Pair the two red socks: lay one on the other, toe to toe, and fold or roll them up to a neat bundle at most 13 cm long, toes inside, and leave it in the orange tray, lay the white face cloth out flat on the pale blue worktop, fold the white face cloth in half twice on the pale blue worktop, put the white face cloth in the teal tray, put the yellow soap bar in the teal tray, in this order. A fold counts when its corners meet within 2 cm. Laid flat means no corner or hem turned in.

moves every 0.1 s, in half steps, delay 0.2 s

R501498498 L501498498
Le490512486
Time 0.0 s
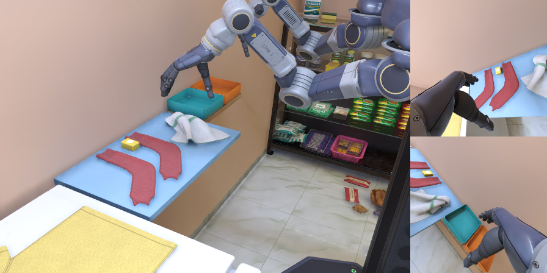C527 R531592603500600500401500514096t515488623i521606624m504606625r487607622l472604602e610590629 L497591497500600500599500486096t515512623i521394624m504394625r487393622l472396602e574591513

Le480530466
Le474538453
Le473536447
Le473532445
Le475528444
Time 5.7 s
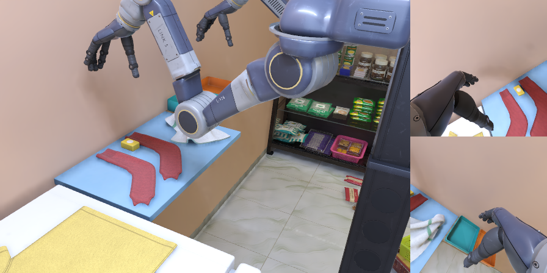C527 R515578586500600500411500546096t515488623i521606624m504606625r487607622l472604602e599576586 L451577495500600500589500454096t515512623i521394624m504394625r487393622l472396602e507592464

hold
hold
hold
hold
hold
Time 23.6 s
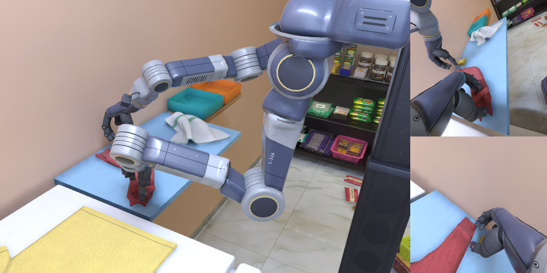C527 R450632509498600501408497539036t515521624i524572625m506572625r490540566l479539560e541585545 L472643459499600508508508401043t515482625i524424625m506424626r490460566l479461559e541622428

R598486538501466497500e587518569 L502486499
R597486541499466498500 L502486499
R597484541498466496500 L502486499
R596480539500468496500 L504484498
R590478536501470497500e586498538 L503482496
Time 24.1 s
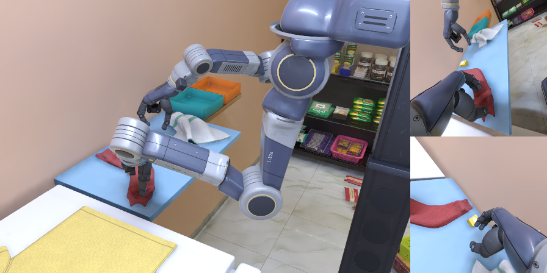C527 R475627521498600500400498509036t515521624i524572625m506572625r490540566l479539560e565593565 L472639459499600508508508401043t515482625i524424625m506424626r490460566l479461559e540621429

R556486520499480498500 L500488496
R519494506 L501496497
hold
hold
hold
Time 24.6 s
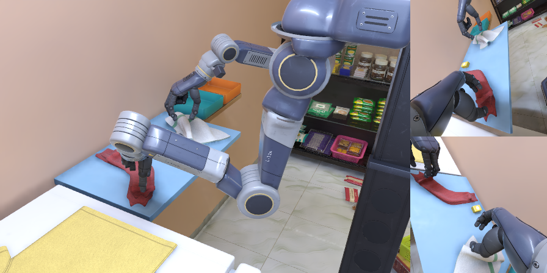C527 R493623528499600500401499488036t515521624i524572625m506572625r490540566l479539560e582594572 L472636459499600508508508401043t515482625i524424625m506424626r490460566l479461559e538621429

hold
L499514498t500505500i500496500m500496500
L494528497
L493534495502502499500t500504500
L495532496
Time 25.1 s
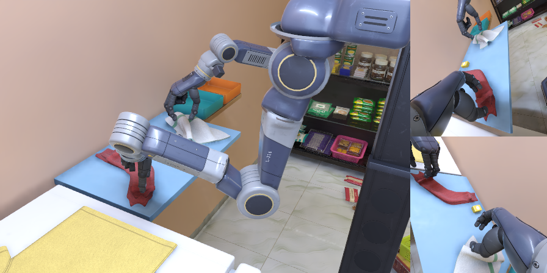C527 R493623528500600500401500488036t515521624i524572625m506572625r490540566l479539560e582594573 L472637459499600508508508401045t515483625i524423625m506423626r490460566l479461559e538621429

L498528496
L501522497
L502512499
L502506499
hold
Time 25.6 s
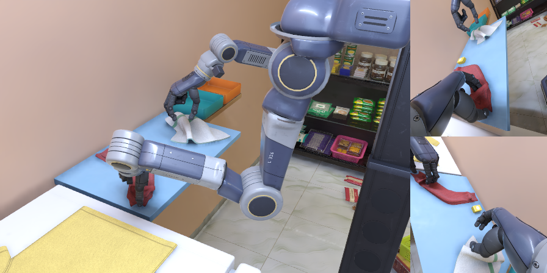C527 R492623528500600500401500488036t515521624i524572625m506572625r490540566l479539560e582594573 L470645458500600509507509401052t515487625i524420625m506420626r490460566l479461559e540621428

hold
L503504501t500494500i500505500m500505500
L501504502
L502504504i500505500m500505500
Li500505500m500506500
L503504505t500495500i500505500m500506500
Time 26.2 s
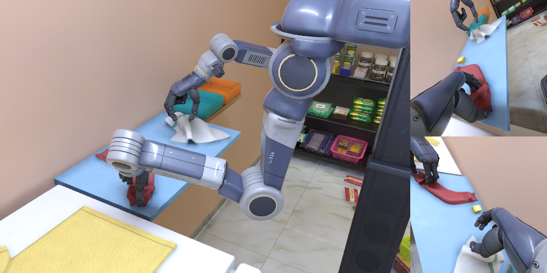C527 R493623528500600500401500488036t515521624i524572625m506572625r490540566l479539560e582594572 L470645458499600508507508401050t515487625i524422625m506422626r490460566l479461559e540621428

L501504506i500505500m500506500
Lt500494500i500505500m500506500
L502504504i500505500m500506500
L503504505t500494500i500505500m500506500
L503504505t500493500i500506500m500506500
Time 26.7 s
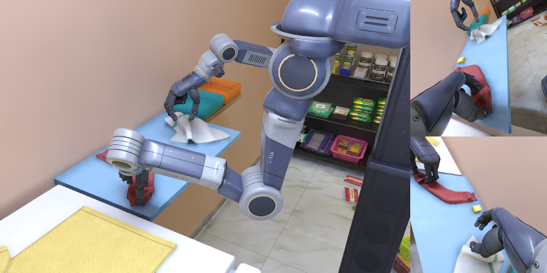C527 R493623528500600500401500488036t515521624i524572625m506572625r490540566l479539560e582594572 L470645459499600508507508401039t515485625i524430626m506431626r490460566l479461559e540621429

L503504505t500493500i500506500m500506500
L503504505t500492500i500506500m500506500
L503504505t500491499i500506499m500506499
Lt500491499i500506499m500506499
L502504504t500492499i500505500m500506499
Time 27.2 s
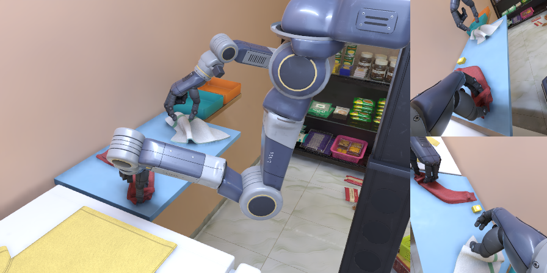C527 R493623528500600500401500488036t515521624i524572625m506572625r490540566l479539560e582594572 L470645460499600508507508401028t515481625i524438626m506439626r490460566l479461559e540621429

L502504504t500494500i500504500m500505500
L502502504t500494500i500504500m500505500
L502502504t500494500i500505500m500505500
L502502504t500493500m500505500
L502502504t500493500i500505500m500505500
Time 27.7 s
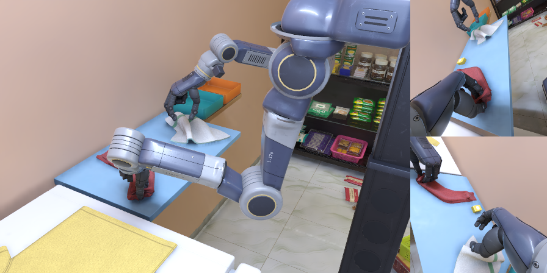C527 R493623528500600500401500488036t515521624i524572625m506572625r490540566l479539560e582594573 L470646461499600509507509401009t515471625i524446625m506447625r490460566l479461559e540621429

Lt501492500i500505499
Lt501492498i499503499m499503499
Lt501486496i498505498m499506497r500500498l500500499
Lt502481494i497507497m499508496r500500497l500500497
Lt502480494
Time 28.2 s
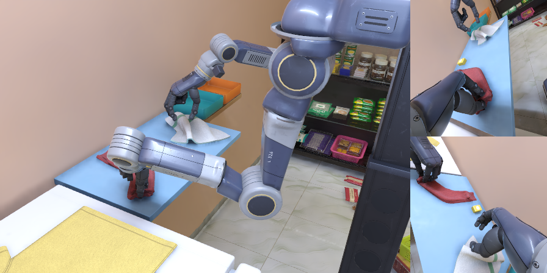C527 R493623528500600500401500488036t515521624i524572625m506572625r490540566l479539560e582594573 L470645462499600509507509401003t514469626i525450626m507451626r490460566l479461559e540621429

L503502501500498500500i498506498r500500497
L498480513500494500500r500500497l501499498
L493452529497488499500l501499498
L490442544497480499500r500500497l501499498
L486448553498476501500l500500498
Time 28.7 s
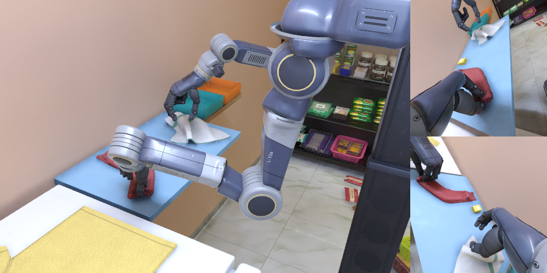C527 R493623528500600500401500488036t515521624i524572625m506572625r490540566l479539560e582594573 L469644463499600509509509401002t514469626i523452625m507451626r490460562l479460556e539621429

L482462560498474501500r500499497l500500498
L480474563497470499500l500500498
L481490565497468499500r500499498l500499498
L482504567498470501500
L481520562500472500500r499499499
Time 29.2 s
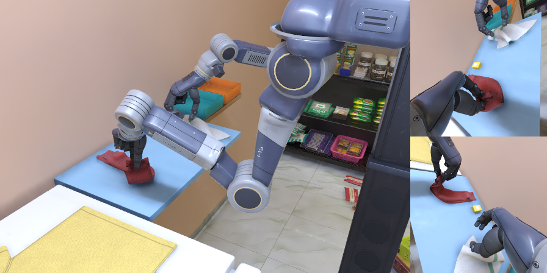C527 R493623528500600500401500488036t515521624i524572625m506572625r490540566l479539560e582594573 L465633476498600506529506405002t513469626i523452625m507451626r490460559l479460553e535620434

L484532554499474498500l500499499
L488540541498480501500r500499499e508498514
L492540527498486501500r500499499
L498526513
L499508503501498502500r500499499
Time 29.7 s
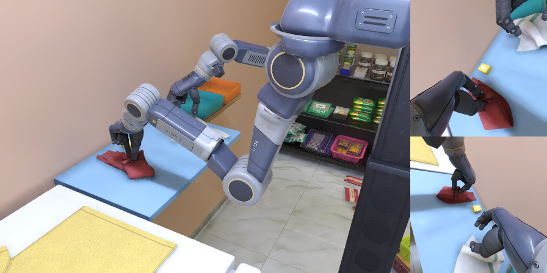C527 R493623528500600500401500488036t515521624i524572625m506572625r490540566l479539560e582594573 L459638494498600503555504416002t513469626i523452625m507451626r490458557l478458551e535619438

hold
hold
hold
hold
L501500497
hold
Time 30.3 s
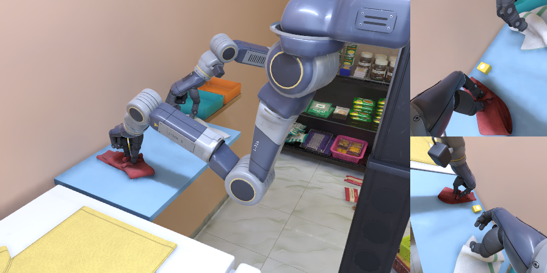C527 R493623528500600500401500488036t515521624i524572625m506572625r490540566l479539560e582594572 L458642496498600503557504418002t513469625i523452625m507451626r490457556l478458551e535619438

L501500497
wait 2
L500500500t503483495i499504498m498506496r500500501
L499498503t503493497i501494501m499495498r500501502l500500502
L497498504t503505499i502481502m500482500r500502505l501503505
L498498505t503510499i501476501m500479500r500502508l501503507
L497498506t502513500i500479500m500481500l501502506
L497496504t500508500i499488498m499491499
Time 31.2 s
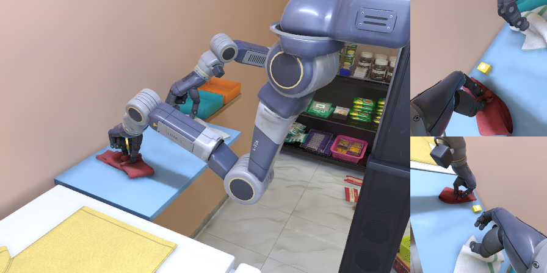C527 R493623528500600500401500488036t515521624i524572625m506572625r490540566l479539560e582594573 L457642497498600503557504418012t515469624i524443627m507441626r490459559l479460554e535619438

L497496504t500503500i499496499r500500502l500500502
L497496504r500500502
L499484503
L502470499
L509460486502504499500
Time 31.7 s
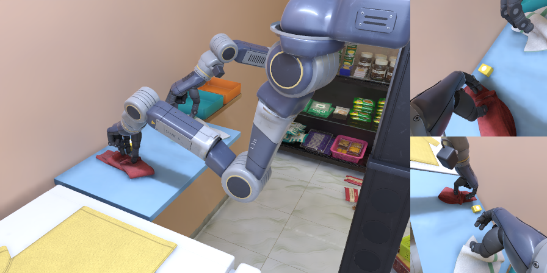C527 R493623528500600500401500488036t515521624i524572625m506572625r490540566l479539560e582594573 L456641498498600503557504418037t515479624i523428625m506427625r490460566l479461559e534618440

L519460472503508501500
L533474448506516503500
L545492428506526503500
L551500418508532502500
L551502422509530504500
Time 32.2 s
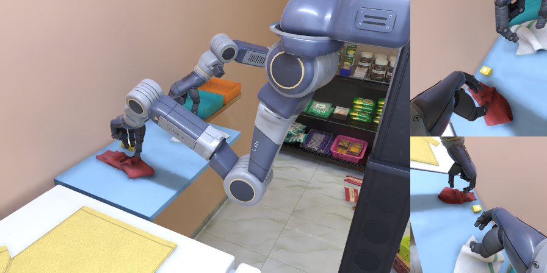C527 R493623528500600500401500488036t515521624i524572625m506572625r490540566l479539560e582594572 L462633490496600506549507413037t515479624i523428625m506427625r490460566l479461559e535619437

L533502452505518502500
L512500484
hold
L500500500500500500500
hold
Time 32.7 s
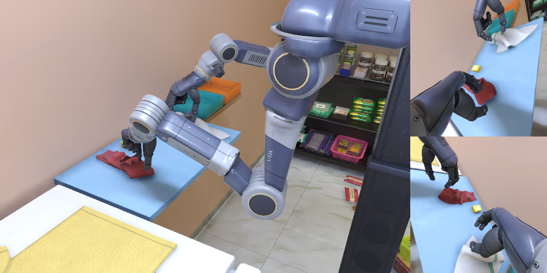C527 R493623528500600500401500488036t515521624i524572625m506572625r490540566l479539560e582594572 L470633478496599512533513407037t515479624i523428625m506427625r490460566l479461559e543622429

L500502500
L489516517500498500500
L480530534500496500500
L484540529500496500500
L491544514
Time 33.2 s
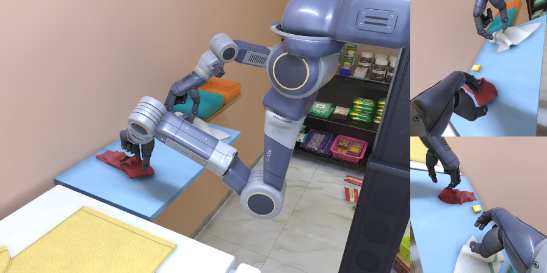C527 R493623528500600500401499488036t515521624i524572625m506572625r490540566l479539560e582594573 L469634480496599512534513407037t515479624i523428625m506427625r490460566l479461559e542622430

L499540503
L502530499
L504516498
hold
hold
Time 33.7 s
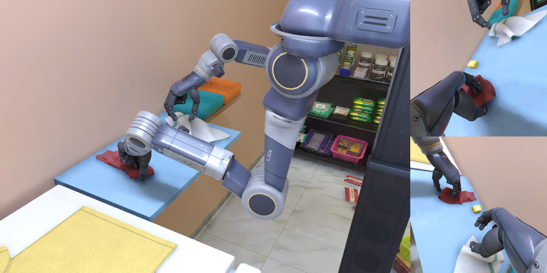C527 R493623528500600500401500488036t515521624i524572625m506572625r490540566l479539560e582594573 L466645484496599512536513407037t515479624i523428625m506428625r490460566l479461559e543622429

Lt500499500
L500502500t500495500i500504500m500504500
L501502502
L501502502i500504500m500504500
L501502502t500496500i500504500m500504500
Lt500496500i500504500m500504500
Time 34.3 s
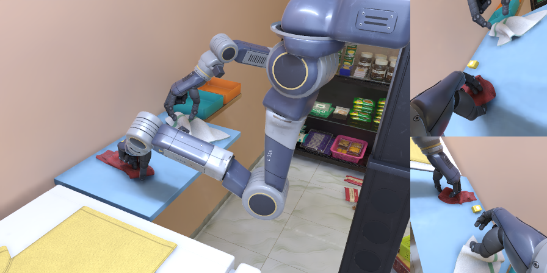C527 R493623528500600500401500488036t515521624i524572625m506572625r490540566l479539560e582594572 L466645484495599512536513407031t515476624i523430625m506430625r490460566l479461559e543622429

L502502499t500496500i500504500m500504500
L501504502t500496500i500504500m500504500
L501504502t500496500i500505500m500504500
Lt500496500i500505500m500504500
L502504499t500496500i500505500m500504500
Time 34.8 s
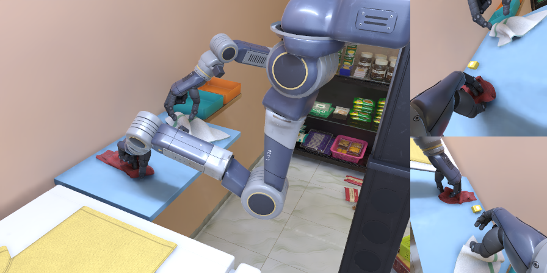C527 R493623528500600500401500488036t515521624i524572625m506572625r490540566l479539560e582594573 L465645485495599512535513407021t515471624i523435625m506435625r490460566l479461559e543622430

L501504502t500496500i500506500m500504500
Lt500496500i500506500m500504500
Lt500496500i500506500m500504501
Lt499495500i500507499m500504500
L503506496497500499500t499495500i500508499m500505500
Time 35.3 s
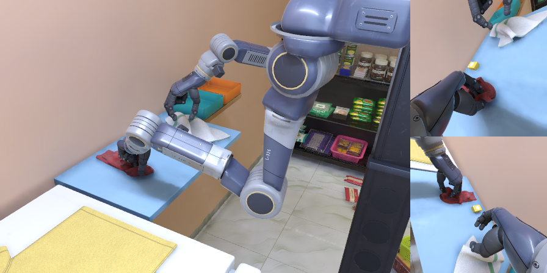C527 R493623528500600500401500488036t515521624i524572625m506572625r490540566l479539560e582594572 L465645486495599512535513407010t516465625i524441626m506440625r490460566l479461559e542622430

L503506496t500494500i500508499m500506500
Lt500493499i499502499
Lt500494499m500506499
Lt500490497i498505498m500504498
Lt501485495i498509497m500506496r500500498l500500498
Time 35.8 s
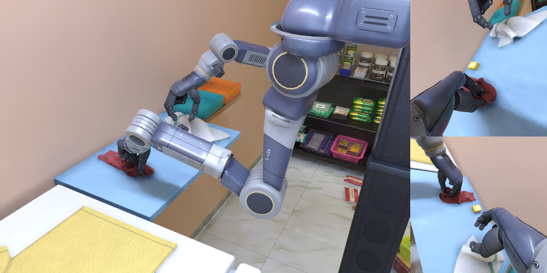C527 R493623528500600500401500488036t515521624i524572625m506572625r490540566l479539560e582594572 L465645486495599512536513407004t515464626i525446626m506444627r490460566l479461559e542622430

L501502497500498500500t501480493i498512497m499508496r500500497
L489476506503486501500m499508496l501500497
L476448515506474503500r500500497
L468440522509466504500r500500497l501499497
L468452524506464503500
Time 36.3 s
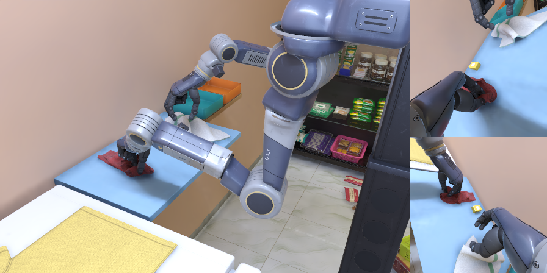C527 R493623528500600500401500488036t515521624i524572625m506572625r490540566l479539560e582594572 L464643487494599513540514409002t515462626i525447627m506445626r490460564l479461557e542622430

L469464526505464504500r500500497l500500498
L469474526506464506500r500500497l500500498
L468484524506464506500l500500498
L468492524506462506500r500499497l500499498
L469500526506462506500
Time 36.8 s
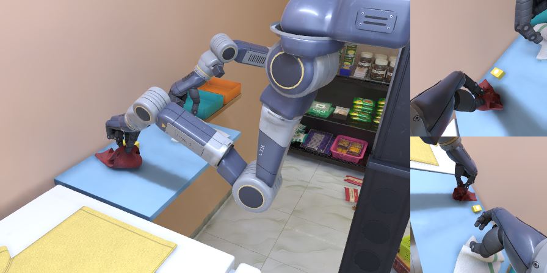C527 R493623528500600500401500488036t515521624i524572625m506572625r490540566l479539560e582594572 L454631494486598515566521428001t514462626i525447626m506445626r491460559l479460554e539621434

L469506526504464507500l500499499
L468518524504464507500r499499499l500499499
L468530524504464507500
L473538521503468505500r499499499
L480540518503476505500r500498499
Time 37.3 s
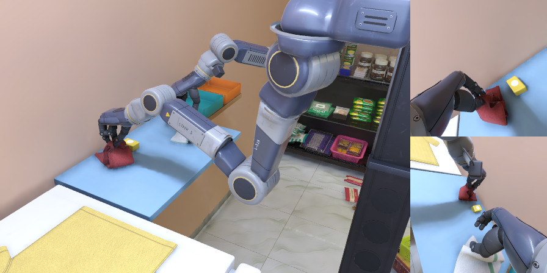C527 R493623528500600500401500488036t515521624i524572625m506572625r490540566l479539560e582594572 L445632500476596513584527453001t513462625i525448626m506445626r491459557l479459552e538619439

L490526507502488504500
hold
L501500497500498500500m500508496
hold
hold
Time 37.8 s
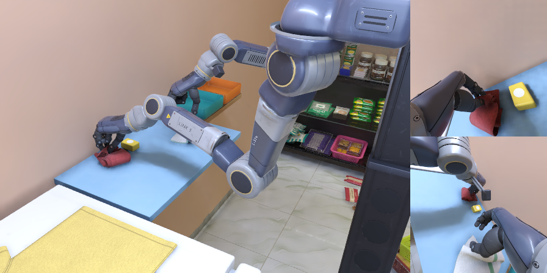C527 R493623528500600500401500488036t515521624i524572625m506572625r490540566l479539560e582594573 L439640505470595509591531473001t512462625i525448626m506444626r490457556l478458551e537618443

Rt500495500i500505500m500505500 L499498498
Rt500487500i500513500m500513500 L497496499t503488496i498504498m499504498r500501502l500501501
Rt500479500i500521500m500521500 L496494500t503501498i499494499m500496499r500503506l501501503
Rt500474500i500525500m500525500 L496494500t503510499i499488500m500490499r500503509l501502507
L496494500t502512499i500484500m500490499l500501505
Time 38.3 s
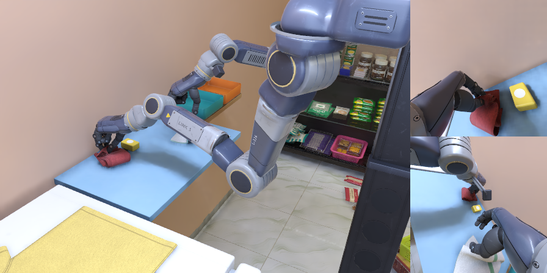C527 R493623528500600500401500488045t515517624i524577625m506577625r490540566l479539560e582594573 L439640505470595509591531473001t513462625i525448626m506444626r490457556l478459551e537618443

L497494499t501512500i499488499
L497488499t500505500i500496499r500500502l500500502
L497480499
L501464497m500500501
L502450492500502500500t500499500l500500501e496494514
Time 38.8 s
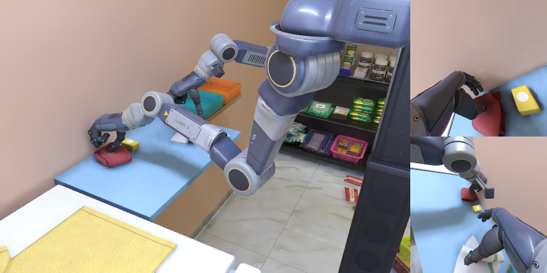C527 R493623528500600500401500488096t515491624i524602625m506602625r490540566l479539560e582594573 L437638505470595509591531473026t515474624i524432625m506433625r490460565l478460557e535617445

L505452475498514496500
L509464459494526494500
L512474446493532492500
L514476442494534489500
R492500498502494499500 L513476441494534489500
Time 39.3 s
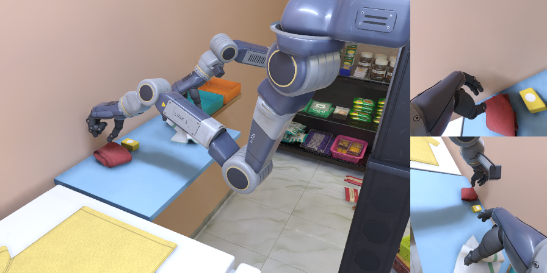C527 R493623528500600500401499488096t515491624i524602625m506602625r490540566l479539560e582594572 L438627500473596510589528464025t515473624i524433625m506433626r490460566l478461559e534617445

R480502497502488499500 L514476442495534491500
R468502495500480500500 L513476443495536491500
R458502493500474500500 L512480439493534490500
R453502493500474500500 L515486426491532491500
R455502492500474500500 L517492414492532493500
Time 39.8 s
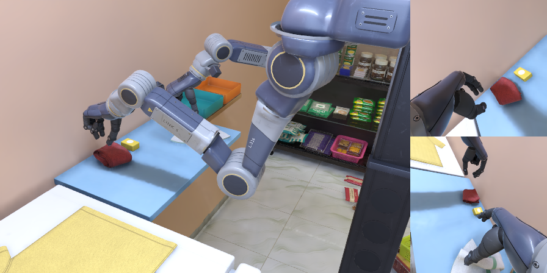C527 R489623528500600500402500481096t515491624i524602625m506602625r490540566l479539560e578591573 L442622486484598511576520438025t515473624i524433625m506433626r490460566l478461559e530617441

R455502492501472502500 L517494405492532493500
R455502492501472502500 L518496399492530493500
R454502495498474501500 L520500398492530493500
R456502494498474501500 L518500402490528494500
R465500494501480502500e461480487 L515500419493522495500
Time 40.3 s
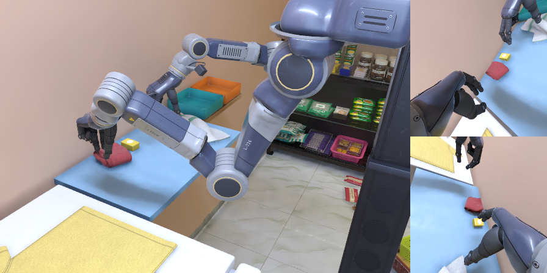C527 R475624526500600501411501454096t515491624i524602625m506602625r490540566l479539560e566586572 L448619461494600507552509415025t515473624i524433625m506433626r490460566l478461559e522615436

R475500495501484502500e469482489 L511500437494518497500
R478500498500486500500 L510500447494516497500
R483500498500488500500 L509498454494514497500e484498449
R490500499 L507500471496508497500e493502449
Le498502479
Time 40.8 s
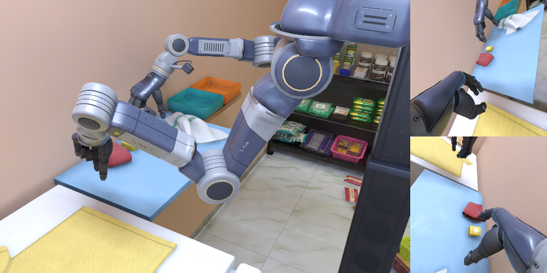C527 R465625524501600500422501438096t515491624i524602625m506602625r490540566l479539560e556581568 L452619440498600501533502405025t515473624i524433625m506433626r490460566l478461559e516613431

R502498499
hold
hold
hold
L503498501
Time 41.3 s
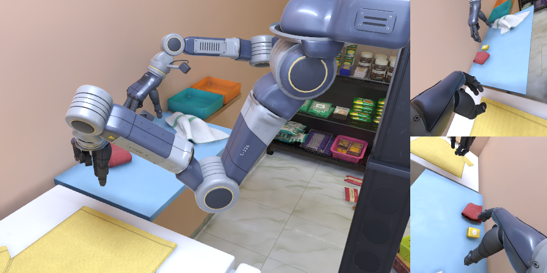C527 R463625524500600501423501436096t515491624i524602625m506602625r490540566l479539560e555581567 L452619437500600500529500404025t515473624i524433625m506433626r490460566l478461559e515614424

R504500498
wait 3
R472502470498496501500t500498499i500503500m500503500
R440508439496492505500
R429512427496492505500t500498499m500503500
R435514430497494504500e436482432
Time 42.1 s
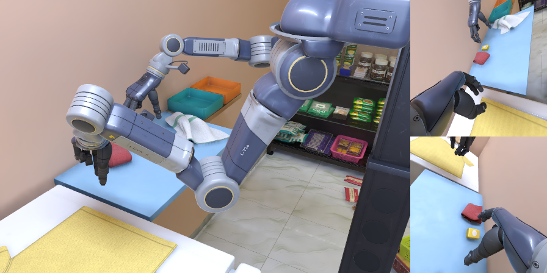C527 R461625522500600500424500435096t515491624i524603625m506602625r490540566l479539560e552580565 L453619437499600500529500404025t515473624i524433625m506433626r490460566l478461559e515614424

R450520436t500499500e449486434
R464526447499500503500e461494441
R483518468499500503500
hold
hold
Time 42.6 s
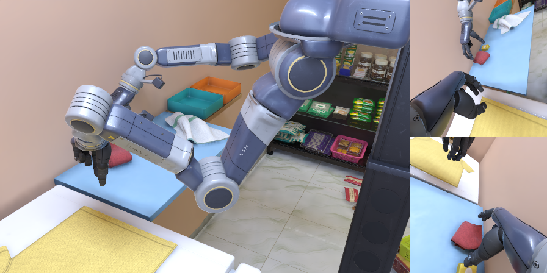C527 R446630504499600498427497431096t515489623i524605624m506605625r490540566l479539560e537577547 L452619437500600500529500404025t515473624i524433625m506433626r490460566l478461559e515614424

hold
hold
R502522499
R502544499
R503550501
